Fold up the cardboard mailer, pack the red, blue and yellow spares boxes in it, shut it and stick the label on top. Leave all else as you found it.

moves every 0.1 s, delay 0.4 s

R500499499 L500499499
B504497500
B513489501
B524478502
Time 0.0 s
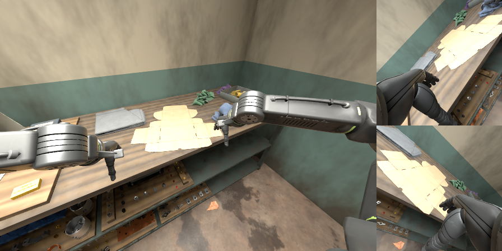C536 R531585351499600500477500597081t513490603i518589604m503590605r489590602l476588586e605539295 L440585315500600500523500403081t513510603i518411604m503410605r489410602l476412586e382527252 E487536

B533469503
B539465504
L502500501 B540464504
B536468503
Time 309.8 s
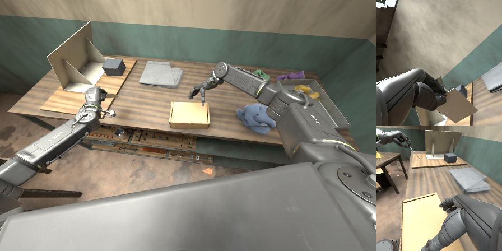C560 R509634368472583452430517570081t513490603i518589604m504589605r489590603l476588586e581581311 L396619364484569571516573433000t513466604i520458605m505456605r491464547l482465543e381586249 E491560

R521498509514511515500 L567500498500504498500e526520522
R522498509514511515500 L567500498499504499500e529520523
R522498508515511515500 L568500498499504499500e532520524
R522498508515510514500 L568500498499503499500e535520524
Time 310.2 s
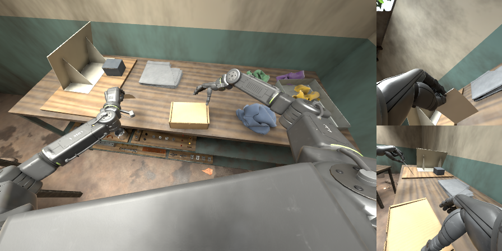C560 R515633371456584468437497577081t513490603i518589604m504589605r489590603l476588586e587584305 L416619364487569571515572432000t513466604i520458605m505456605r491464547l482465543e384591254 E491560

R521499508514510513500 L567500498499503498500e538519524
R514500506510507510500 L567500499499503498500e540517523
R507500502 L567500499500504498500e543515522
L567500498500504499500e545514521
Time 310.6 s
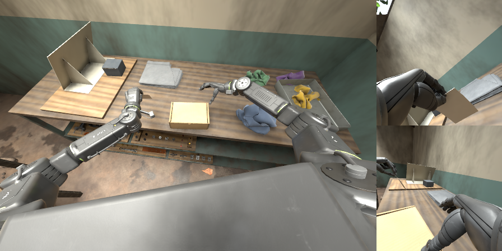C560 R522632375439578488449473582081t513490603i518589604m504589605r489590603l476588586e593590297 L439620364491570571514571431000t513466604i520458605m505456605r491464547l482465543e394598262 E491560

L567500498500504499500e547512520
L566499498499503499500e549510519
L567499498499503498500e550506518
L567499498499504498500
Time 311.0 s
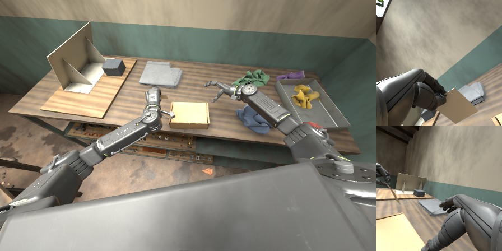C560 R527632378429571503461457581081t513490603i518589604m504589605r489590603l476588586e593596291 L463620364495571570512570430000t513466604i520458605m505456605r491464547l482465543e407604270 E491560

L563499497
L544499497500503499500
R499499499
L506499498
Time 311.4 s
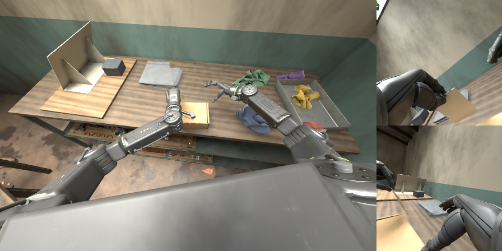C560 R527632378429570504461457581081t513490603i518589604m504589605r489590603l476588586e593596291 L486620364498571570511570429000t513466604i520458605m505456605r491464547l482465543e423607277 E491560

hold
hold
hold
hold
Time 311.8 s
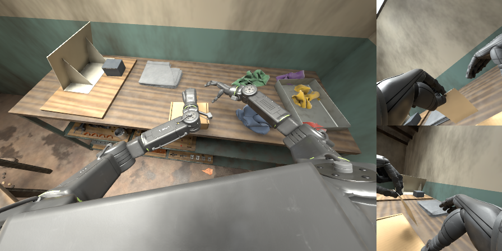C560 R527632378429570504461457581081t513490603i518589604m504589605r489590603l476588586e592596291 L502620364501572570509569428000t513466604i520458605m505456605r491464547l482465543e436608280 E491560

hold
L498500499
hold
L498500499
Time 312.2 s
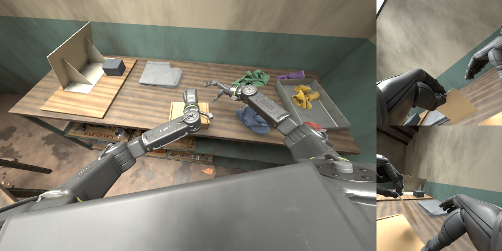C560 R527632378429570504461457581081t513490603i518589604m504589605r489590603l476588586e593596291 L503620364502572570509569428000t513466604i520458605m505456605r491464547l482465543e437608280 E491560

hold
hold
hold
L499507492
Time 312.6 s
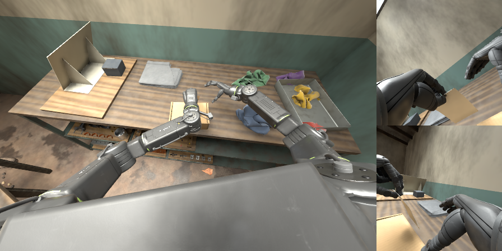C560 R527632378429570504461457581081t513490603i518589604m504589605r489590603l476588586e592596291 L503620364502572570509569428000t513466604i520458605m505456605r491464547l482465543e437608280 E491560

L499516485500499500500
R497500498 L500524484e500508491
R494501498 L500527487e501507491
R490502498 L499526485e499507490
R486504499 L498524480
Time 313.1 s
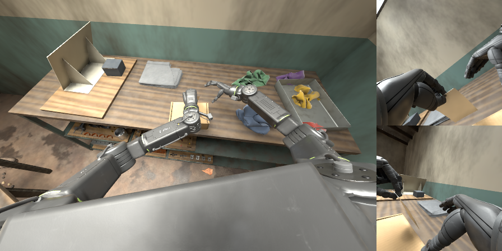C560 R527632378429570504461457581081t513490603i518589604m504589605r489590603l476588586e592596291 L503622363502572570509569428000t513466604i520458605m505456605r491464547l482465543e436609279 E491560

R481506499 L498524477t501492497i498505498
R478507498 L498526478
R476507497 L499527483
R476508497 L499527488
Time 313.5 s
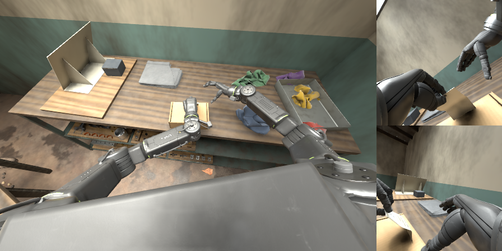C560 R525633378429570504461457581081t513490603i518589604m504589605r489590603l476588586e592597291 L503631358501572570510569429000t513467604i520458605m505456605r491464547l482465543e436611276 E491560

R474509497 L499522492
R471511497 L499516494
R467512495 L499508496
R465513494e480507507
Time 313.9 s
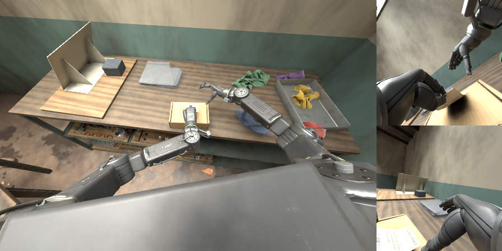C560 R517636378429570504461457581081t513490603i518589604m504589605r489590603l476588586e587599293 L503641351501572570510569429000t512467604i520458605m505456605r491464547l482465543e436615270 E491560

R470515494
R478516494
R487515495
R494513496
